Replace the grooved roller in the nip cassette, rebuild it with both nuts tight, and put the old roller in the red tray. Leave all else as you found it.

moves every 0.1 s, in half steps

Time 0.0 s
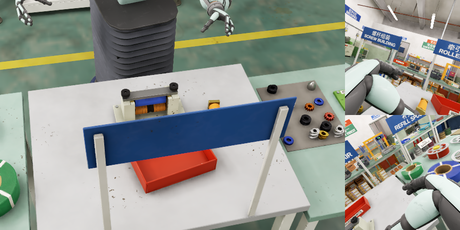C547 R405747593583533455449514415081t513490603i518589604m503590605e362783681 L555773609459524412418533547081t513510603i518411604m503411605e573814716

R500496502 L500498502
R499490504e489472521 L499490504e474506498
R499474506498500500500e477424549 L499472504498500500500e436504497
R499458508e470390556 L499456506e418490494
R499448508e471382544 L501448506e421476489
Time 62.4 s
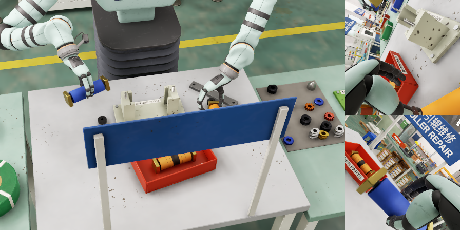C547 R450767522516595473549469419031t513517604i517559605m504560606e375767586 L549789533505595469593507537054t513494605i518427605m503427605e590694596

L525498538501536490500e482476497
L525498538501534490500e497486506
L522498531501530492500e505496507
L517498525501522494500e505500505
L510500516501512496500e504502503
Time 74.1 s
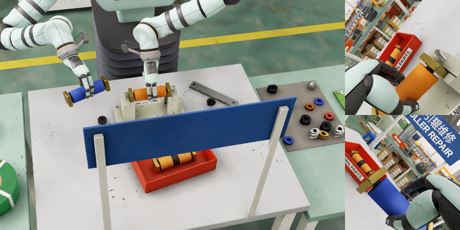C547 R450767522516595473549469419031t514517604i518560605m503560606e375767586 L498787542503600501479499598031t513484605i518440605m504440605e557706575

L501504504
L502504502
L502504502
L501502504
hold
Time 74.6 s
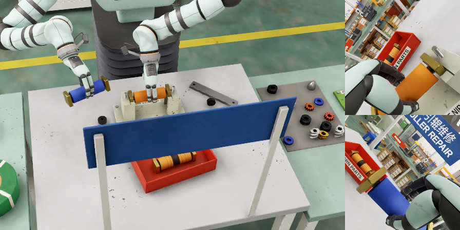C547 R450767522516595473549469419031t514517604i518560605m503560606e375767586 L498789542503600501478499598031t513484605i518440605m504440605e556707574

hold
L502496502
hold
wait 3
L502496502498500502500
L502498502497500504500
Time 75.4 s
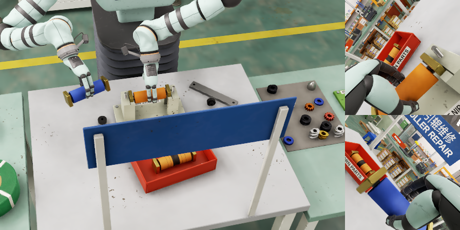C547 R450767522516595473549469419031t514517604i518560605m503560606e375767586 L498790542502600501479500598031t513484605i518440605m504440605e556708574

L501500504499500506500
L501500504499500506500
L502500502
L502502502
L501502504
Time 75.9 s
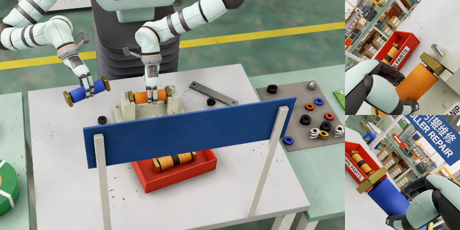C547 R450767522516595473549469419031t514517604i518560605m503560606e375767586 L498791542499600500478499598031t513484605i518440605m504440605e558709574

L501502504
hold
hold
Rt501525493m501494499
hold
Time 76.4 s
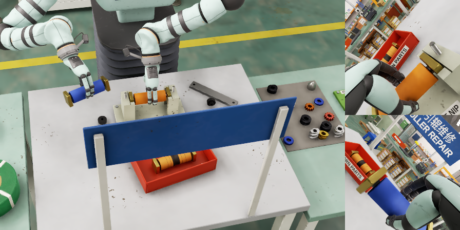C547 R450767522516595473549469419031t514517604i518560605m504560606e375767586 L498792542499600500479499598031t513484605i518440605m504440605e558710574

L502496502
L502504502
L502514502
L501518504
L501516504
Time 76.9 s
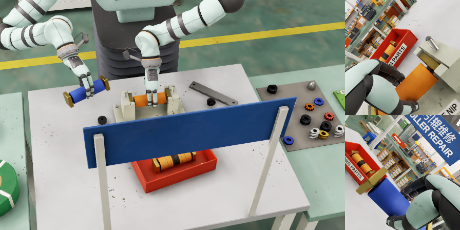C547 R450767522516595473549469419031t513517604i518560605m504561606e375767586 L498795542499600500478499598031t513484605i518440605m504440605e557713574

L502516502
L502516502
L499516504
L499518506
L501518504
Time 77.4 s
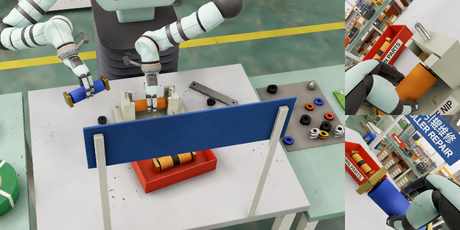C547 R450767522516595473549469419031t513517604i518560605m504561606e375767586 L498801542499600500478500598031t513483604i518440605m504440605e556717573

L502520502
hold
L502512502
hold
Rt503525493m500493498
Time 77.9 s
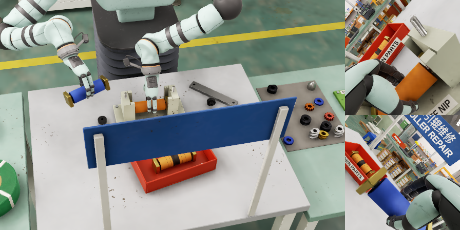C547 R450767522516595473549469419031t513517604i518560605m504561606e375767586 L498803542499600500478500598031t513483604i518441605m504440605e556719573

hold
L501498504
L503492505
L504494503
L502496500
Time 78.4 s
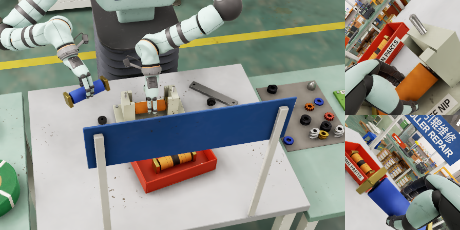C547 R450767522516595473549469419031t513517604i518560605m504561606e375767586 L498803542499600500478499598031t513484605i518440605m504440605e557719573

L501500504
L501500506
L501502504
L502504502
hold
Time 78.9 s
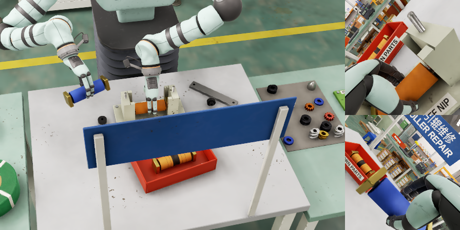C547 R450767522516595473549469419031t513517604i518560605m504561606e375767586 L498804542499600500478500598031t513483604i518440605m504440605e556720573

Rt504525493
hold
hold
L502504502t501487498i500508499m500504499
Lt500499500i500500501m500501500
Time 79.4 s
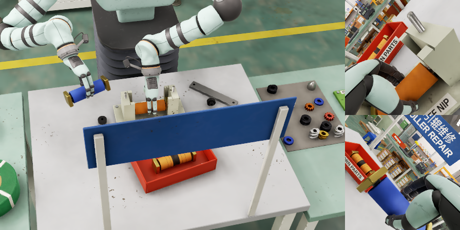C547 R450767522516595473549469419031t515517605i518560605m504560606e375767586 L498804542499600500479500598031t513484605i518440605m504440605e556720573

Lt500501500i500499500m500499500
Lt500501500i500498500m500498500
Lt500502500i500498499m500498500
Lt500503500i500497500m500497500
Lt500507500i500492500m500492500
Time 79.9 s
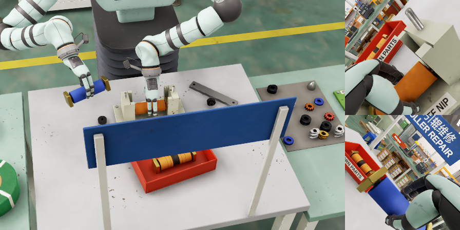C547 R450767522516595473549469419031t515517605i518560605m504560606e375767586 L498805542499600500479499598038t513487605i518437605m504437605e556721573

Li500492500m500492500
hold
hold
Lt499500500i499499500
hold
Rt501525492 L502492502t500496500i499502500m500501500
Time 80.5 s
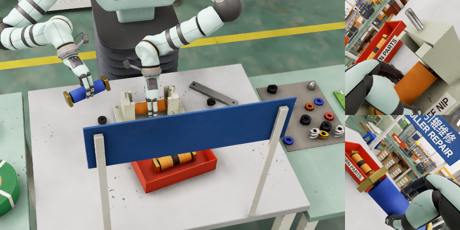C547 R450767522516595473549469419031t515517605i518560605m504560606e375767586 L498805542499600500479499598050t513492605i518429605m504430605e556721573

L501480504t501488499i500508500m500504500
L501468504t500497500i500502500m500501500
L502458502t500502500m500501500e502466502
L506448503498504500500
L511442506498510498500
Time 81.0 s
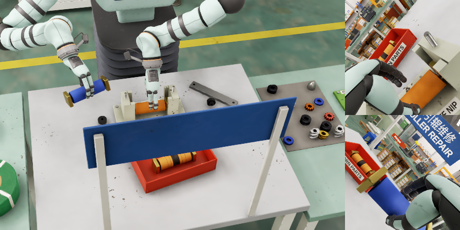C547 R450767522516595473549469419031t514517604i518560605m504560606e375767586 L499795542499600499481500598045t513489605i518432605m504432605e558713574

L521436509497518495500
L532432515493526495500
L542434518493532495500
L548444519493534493500
L552456520493532493500
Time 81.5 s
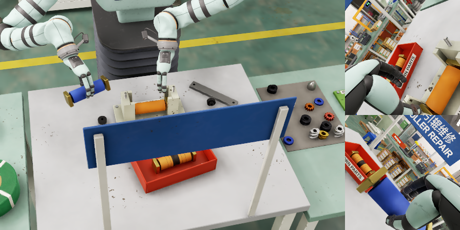C547 R450767522516595473549469419031t514517604i518560605m504560606e375767586 L509778545503600492509507599046t513490605i518432605m504432605e573701581

L557468522493532495500
L552482520493526495500
L538492516495518495500
L529496510496512497500e530494527
L527498510498512498500e529498526
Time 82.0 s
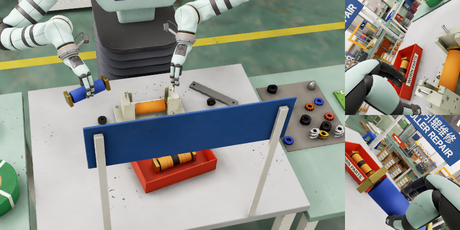C547 R450767522516595473549469419031t514517604i518560605m504560606e375768586 L521775549505599486529512595046t513490605i518432605m504432605e589700592

L536504513497516495500e540508534
L552512520495524495500
L561522525493530495500
L565532528493532495500
L563538523491532495500
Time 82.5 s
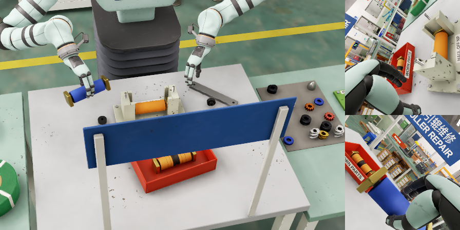C547 R450767522516595473549469419031t514517604i518560605m504560606e375767586 L536781554505598478553516584046t513490605i518432605m504432605e604705607

L560544521491534493500
L558546520493534493500
L554546520493532493500
L544540518493526495500
L530528514496518497500
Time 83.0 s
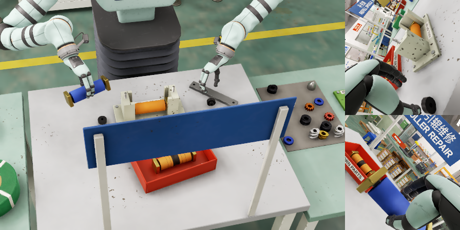C547 R450767522516595473549469419031t514517604i518560605m504560606e375767586 L550794558503595470575518564046t513490605i518432605m504432605e613712622

L517514509498510498500
hold
hold
hold
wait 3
L498496502
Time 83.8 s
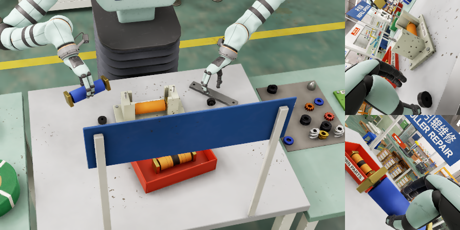C547 R450767522516595473549469419031t514517604i518560605m504560606e375767586 L551795558503595469577517562046t513490605i518432605m504432605e614713623

hold
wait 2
Li500498500
Lt500505501i499493501m500508498
Lt499512501i497488501m500525483
Lt500517499i496484499m501530466
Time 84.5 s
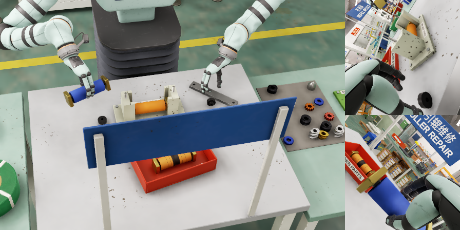C547 R450767522516595473549469419031t514517604i518560605m504560606e375767586 L551795558503595470577517562050t512498606i516422606m503449596e613712623

Lt500515498i496486498m502522463
Lm501508477
Lm500502491
Lm500500495
hold
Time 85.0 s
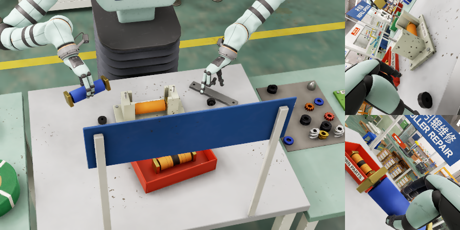C547 R450767522516595473549469419031t514517604i518560605m504560606e375767586 L551795558503595470577517562060t513510603i513412604m505464564e613712623

Lt500501500
Rt501524493m499493498
hold
L500498502t500498501i500502501
L500500502496506497500t500492501i500507501
L500502500493514493500t500487501i500512501
L500506500492520489500t500488500i500512500
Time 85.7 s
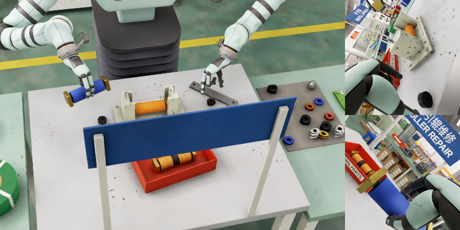C547 R450767522516595473549469419031t514517604i518560605m503560606e375767586 L551795558504594467580517557049t513503605i513420606m505463562e613713623

L500508498488524486500t500488500i500511500
L500508498486528484500t500497500i500502500
L500508500486530484500t500490500i500509500m500500499
L500508498486528484500t500496500i500503500m500500501
L500508498488528484500t500494500i500506500m500500499
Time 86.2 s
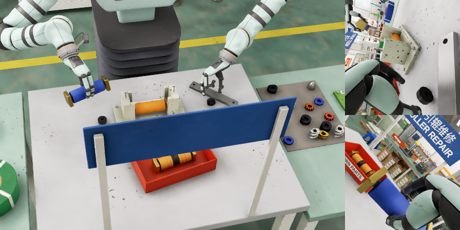C547 R450767522516595473549469419031t514517604i518560605m503560606e375767586 L551798557507588454594510533030t513490604i513433606m505463562e613714620

L500510498488528486500t500499500i500499500m500500501
L500514498486528486500t500501500
L500524500490522488500t500501500
L502532500493514491500
L500530500495508495500
